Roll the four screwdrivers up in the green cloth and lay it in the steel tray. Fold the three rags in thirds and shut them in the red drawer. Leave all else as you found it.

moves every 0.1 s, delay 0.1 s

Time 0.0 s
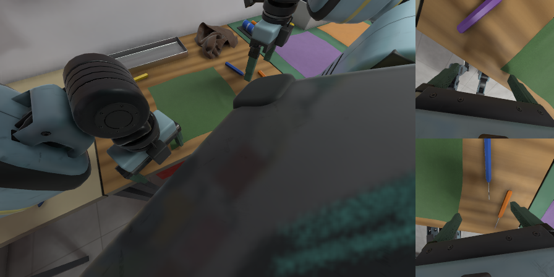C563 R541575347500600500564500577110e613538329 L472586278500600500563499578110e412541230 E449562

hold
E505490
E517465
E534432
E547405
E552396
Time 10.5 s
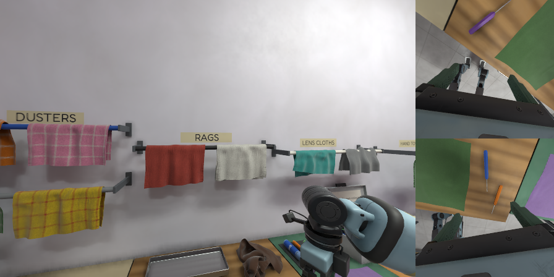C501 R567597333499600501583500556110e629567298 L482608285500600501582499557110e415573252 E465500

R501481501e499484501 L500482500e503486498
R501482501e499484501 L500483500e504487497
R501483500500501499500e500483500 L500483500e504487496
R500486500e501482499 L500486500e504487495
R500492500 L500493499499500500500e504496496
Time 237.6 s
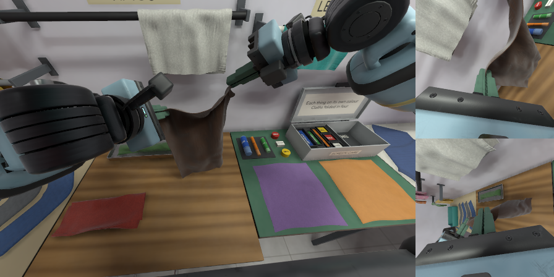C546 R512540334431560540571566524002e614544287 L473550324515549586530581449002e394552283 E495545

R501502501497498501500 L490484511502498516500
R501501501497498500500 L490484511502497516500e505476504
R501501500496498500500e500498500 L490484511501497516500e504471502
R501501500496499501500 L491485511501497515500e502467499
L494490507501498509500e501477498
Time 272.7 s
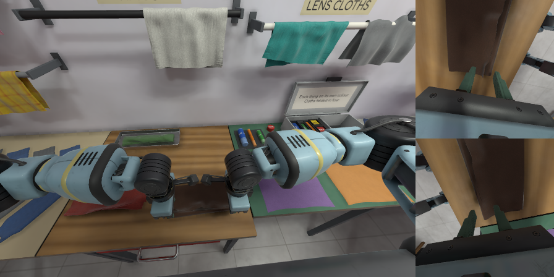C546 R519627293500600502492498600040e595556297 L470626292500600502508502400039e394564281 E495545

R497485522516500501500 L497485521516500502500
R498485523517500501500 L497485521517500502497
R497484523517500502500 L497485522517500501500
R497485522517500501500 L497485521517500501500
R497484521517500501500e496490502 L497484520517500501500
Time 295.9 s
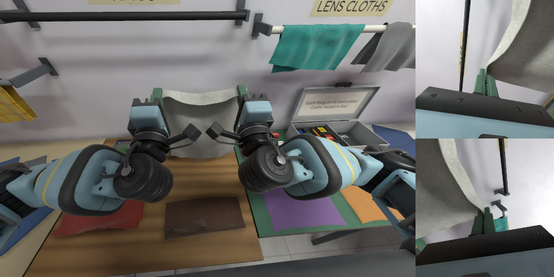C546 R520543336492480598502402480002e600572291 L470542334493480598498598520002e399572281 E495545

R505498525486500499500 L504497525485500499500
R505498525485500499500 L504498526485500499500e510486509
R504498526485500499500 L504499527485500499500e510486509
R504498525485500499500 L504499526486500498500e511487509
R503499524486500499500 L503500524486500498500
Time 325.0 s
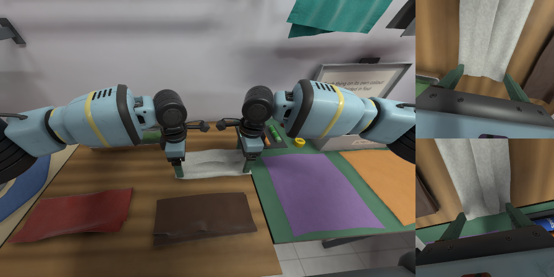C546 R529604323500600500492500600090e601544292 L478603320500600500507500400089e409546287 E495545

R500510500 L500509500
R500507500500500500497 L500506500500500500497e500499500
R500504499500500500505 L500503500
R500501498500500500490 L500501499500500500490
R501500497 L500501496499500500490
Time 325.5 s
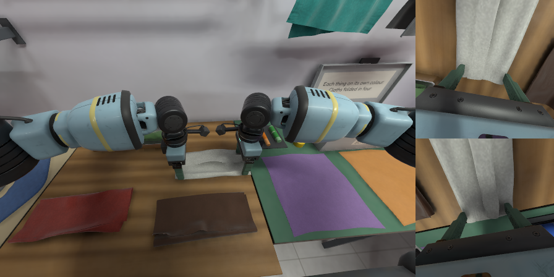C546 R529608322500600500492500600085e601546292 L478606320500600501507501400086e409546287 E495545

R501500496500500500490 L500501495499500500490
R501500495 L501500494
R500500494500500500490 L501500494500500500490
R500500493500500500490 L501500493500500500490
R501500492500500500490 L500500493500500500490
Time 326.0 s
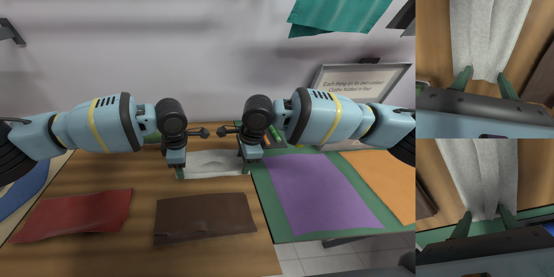C546 R529608320500600500492500600057e602546291 L478607317500600500507500400056e408547286 E495545

R501500492500500500490 L501499493500500500490
R500500493500500500490 L501499493500500500490
R500500494500500500490 L500500494500500500490
R500500495500500500490 L500500495500500500490
R500500497500500500490 L500500496500500500493
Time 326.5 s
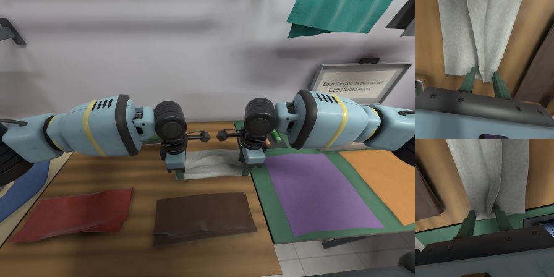C546 R529608316499600500492500600042e604546291 L478607314500600500507500400036e407547286 E495545

R500500498
R500498499 L500498499
R500495500500500500503 L500496500500500500505
R500491500 L500492500
R500488499499500500506 L500489500500500500510
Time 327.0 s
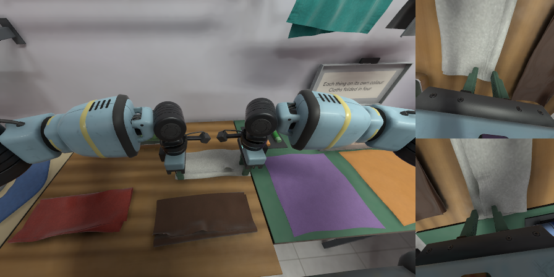C546 R529607315499600500492499600034e604546290 L478606313500600500507500400030e407547286 E495545

R500486500 L500487500
R500486501500500500500 L500487500
R500491500 L500492500
L500497500
hold
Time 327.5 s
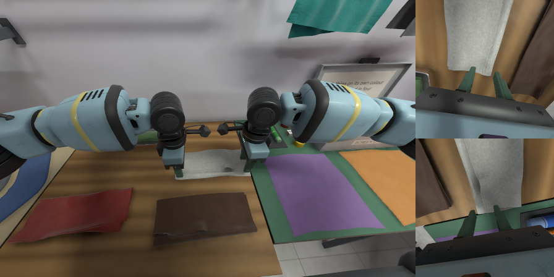C546 R529601315500600500492500600040e604543290 L478600313500600500507500400040e406544286 E495545

hold
B496500500
B484500500
B468500500
B454500500
B447500500
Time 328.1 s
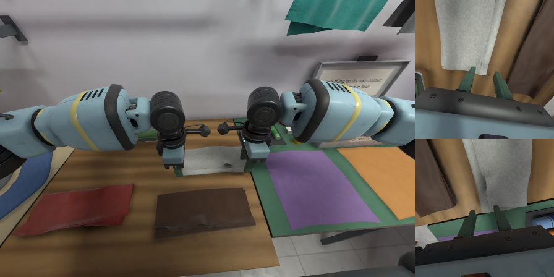C546 R530601315500600499492501600040e604543289 L479600313500600500507499400040e407543284 E495545

B448500500
B456500500
B470500500
B487500500
hold
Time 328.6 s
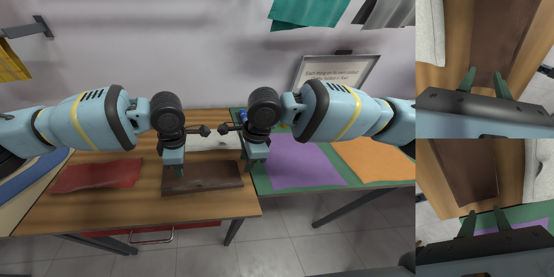C545 R529601315499600500492500600040e604543291 L478600313500600501507501400040e406544287 E495545

hold
hold
hold
hold
hold
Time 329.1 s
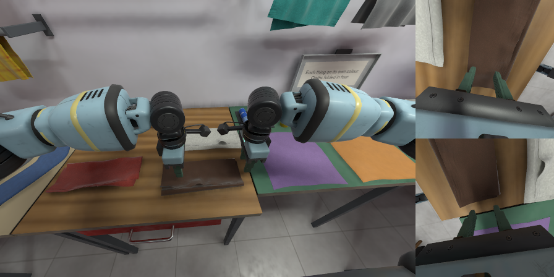C546 R529601315500600500492500600040e604543290 L478600313500600500507500400040e406544286 E495545

hold
hold
E501501
E515515
E538538
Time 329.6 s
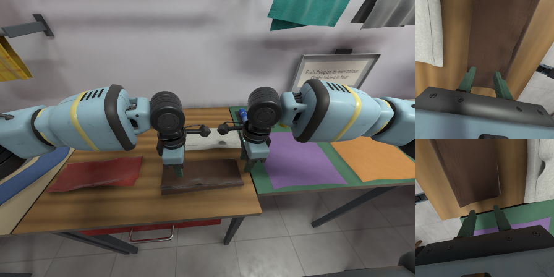C546 R530601315500600500492500600040e604543290 L479600313500600500507500400040e406544286 E495545

E558558
E559558
E540540
hold
hold
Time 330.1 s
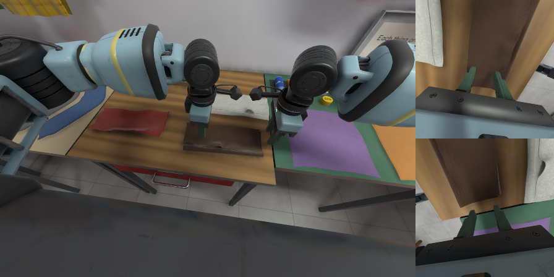C559 R549596308500600500516500599040e616538267 L499595318500600500483500401040e422539309 E509559

hold
hold
hold
hold
R500499500e500504500 L500499500e501504500
R500493500e499513499 L500492500e500513499
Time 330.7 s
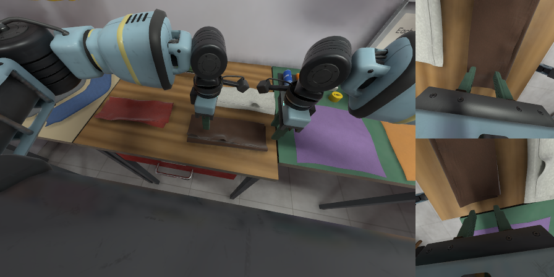C561 R551596308500600500518500598040e616538264 L501595319500600500481500402040e424539311 E510560

R501484500e498517498 L500484500e502517497
R501478500e495515498 L501478500501500500500e504514495
R500477500e493510498 L500476500e505509494
R500480500e492506498 L500479500500500500500e506506493
R500486499e492507498 L500486500e506507493
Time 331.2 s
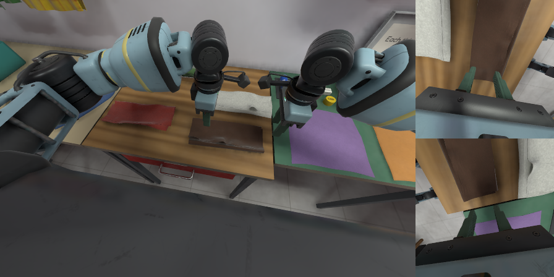C561 R551594311499600500518500598040e614554266 L501593321500600501481501402040e427555311 E510560

R500496499e493513498 L500496499e506512494
Re495511500 Le504511497
hold
R500499500500500499500 L501499500500500500500
hold
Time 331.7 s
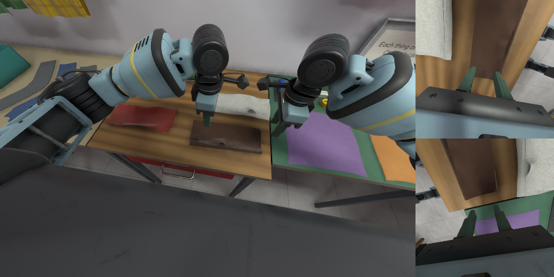C561 R551596311499600500519500598040e613561266 L501595322500600500481500402040e428561310 E510560

hold
B498503500
B495509500
B492515500
B488521501
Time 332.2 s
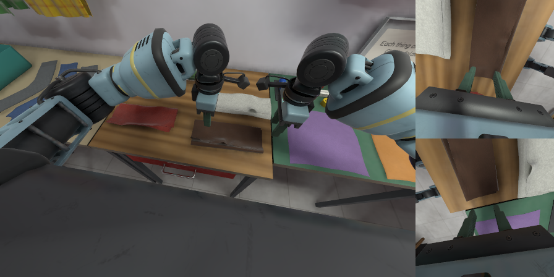C561 R551596311500600500519500598040e612560266 L501595322500600500481500402040e428561310 E510560

B485526501
L499499500 B482530501
B481533501
B480535501
B480536501
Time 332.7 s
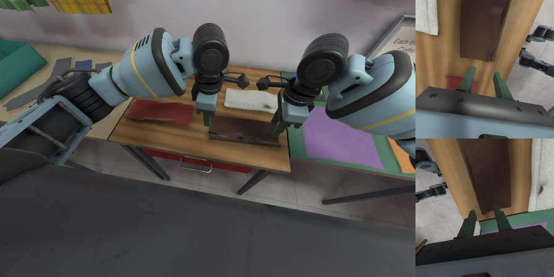C561 R551596311500600500519500598040e613560266 L501595322500600500481500402040e428561310 E510560

B480535500
B481533500
B482530501
B484527501
B487522501
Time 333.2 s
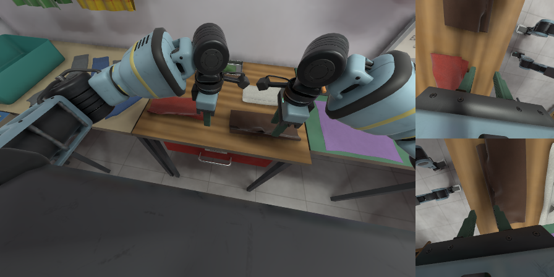C561 R551596311500600500519500598040e614560267 L502595322500600500481500402040e430561311 E510560

B491516500
B495510500
hold
hold
hold
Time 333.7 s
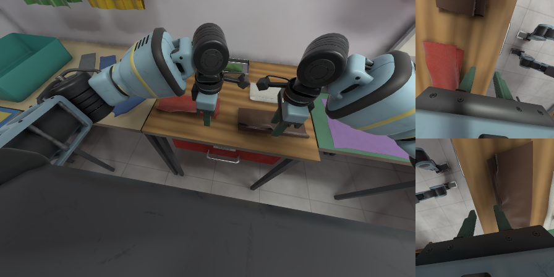C561 R551596311500600500519500598040e613560266 L502595322500600500481500402040e428561310 E510560

hold
hold
R509500500e508493495 L505505485504500499500e498492502
R520501500e516486490 L511510470509500498500e498484503
R524501500e518484487 L513513464511500498500e503490502
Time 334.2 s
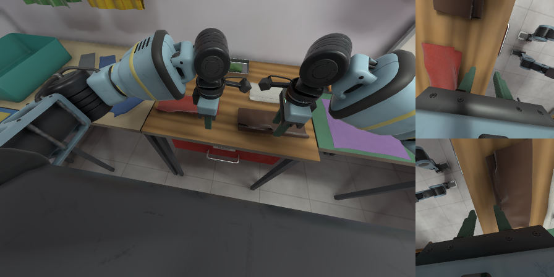C561 R555596311500600500519500598040e616558264 L504597316501600507481507402040e428558310 E510560

R523501501e516485488 L512513466510500498500e509502500
R521502502e513491489 L511514471510500498500e512508499
R521502502 L510515476510500498500
R520502502 L509516480511500498500
R520503503 L507516483512500498500e514502500
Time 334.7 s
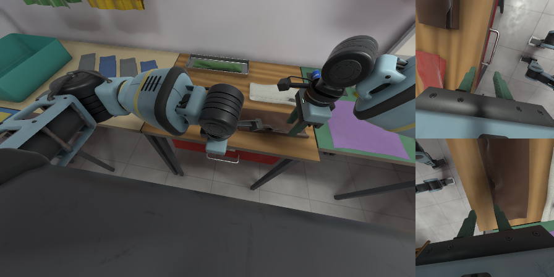C561 R566597312500600500519500598040e622554259 L509604302505597524482525405040e432560310 E510560

R519504504 L506516484512500498500e516495501
R519505504 L506517486512500498500e517499500
R518505504 L506518487512501498500
R517505504 L505518489512501498500
R515504505 L504517492511500498500
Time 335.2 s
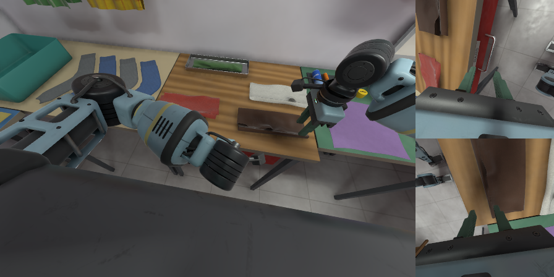C561 R577600314500600500518500598040e626554254 L512614294509588547483548414040e443563309 E510560

R514504504 L503517495510500498500
R511504504 L503517497508500498500
R509504503500501500503 L502516499507500498500
R508504503 L502515500507500499500
R508504502500500500503 L502515501507500499500
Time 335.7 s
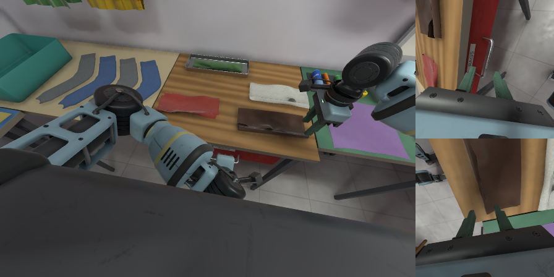C561 R583602316500600500519500598043e627554252 L514623292512579561485562423040e448569307 E510560

R507504502 L502515503506500499500
R505504502 L501514503504500499500
L500509502
L500503501501500500500
hold
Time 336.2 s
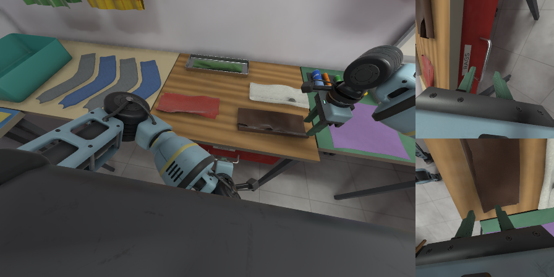C561 R585603317500600500519500598046e627555251 L514629293513575565486567427040e449572305 E510560

hold
L500509507500500500495e498499501
L499518515500500500491e494500501
L499520517e493502501
L500518514e494503500
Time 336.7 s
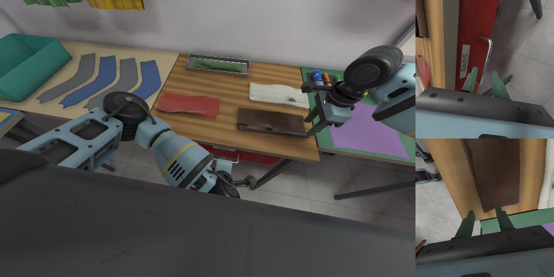C561 R585603317500600500519500598046e627555251 L514633297512574566486567427031e449572305 E510560

R501500500 L501514511
L501511510500500500497
L501510508
L502509507
L501507506
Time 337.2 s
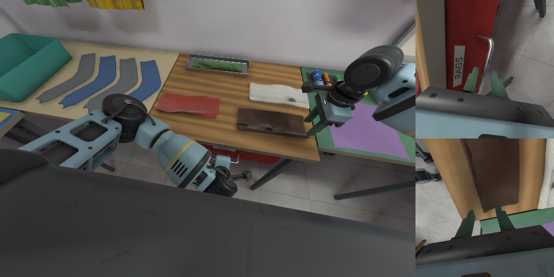C561 R585603317500600500519500598046e627555251 L515640303512574566486567427028e447573305 E510560

L501504504
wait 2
L500500500
hold
L500500500500500500471
hold
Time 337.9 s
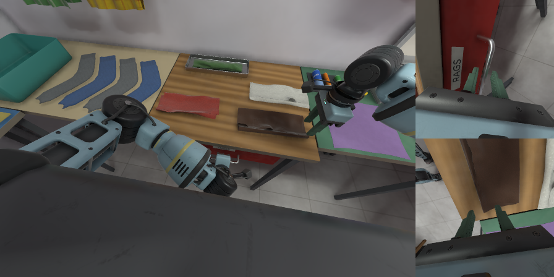C561 R585603317500600500519500598046e627555251 L515642304512574566486567427028e447574305 E510560

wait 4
L500501498
L499501497
L499501494
L499501491499501500500
L498501488
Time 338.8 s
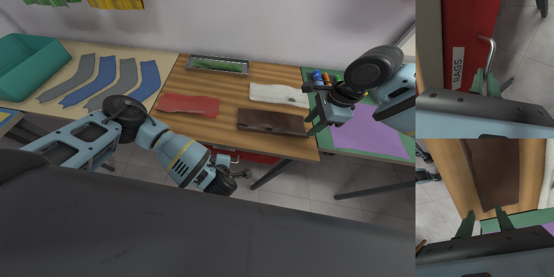C561 R585603317500600500519500598046e627555251 L515641305512574566487568428009e446574304 E510560

L498501486498501501500
L497501483497501501500
L497501480496501501500
L496501477495501501500e503503498
L496502475494501501500e503503498
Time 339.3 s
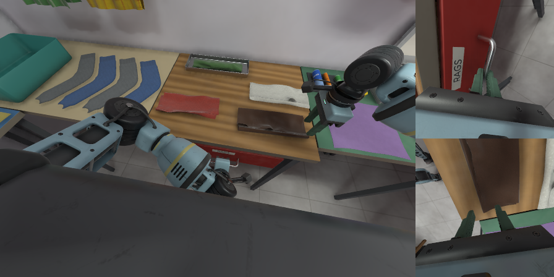C561 R585603317500600500519500598046e627555251 L514641300512575565486566426009e447576304 E510560

L495502472493501501500e502505497
L495502471493501502500
L495502471493501502500
L496502472493501502500
L496502474493501502500
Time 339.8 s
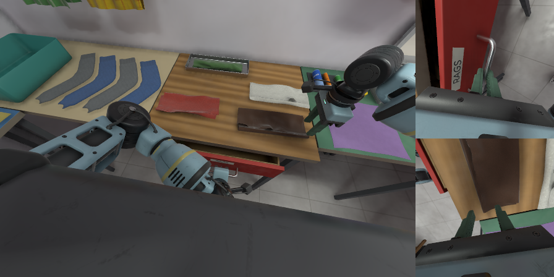C561 R585603317500600500519500598046e627555251 L512642289511580559485560421010e448578302 E510560

L496502475493501501500
L497502475493501501500
L497502476494501501500
L497502476494501501500e504505497
L497502476493501501500
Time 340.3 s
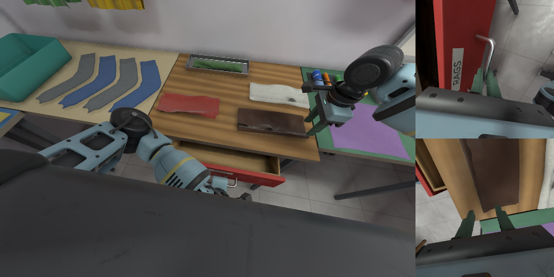C561 R585603317500600500519500598046e627555251 L510642279510585552485553417010e448581301 E510560

L497502477493501501500
L497502477493501501500
L498502477494501501500
L498502478494501501500
L499502484
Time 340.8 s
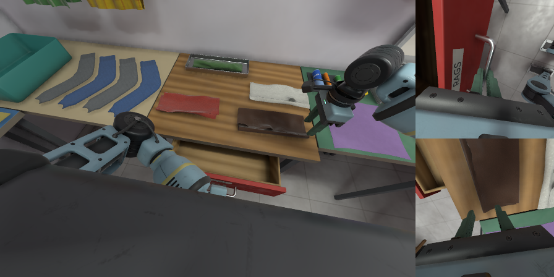C561 R585603317500600500519500598046e627555251 L508642270508589545484546413010e450584298 E510560

hold
hold
L500502489496501501500
L499502485495501501500
L499502482494501501500
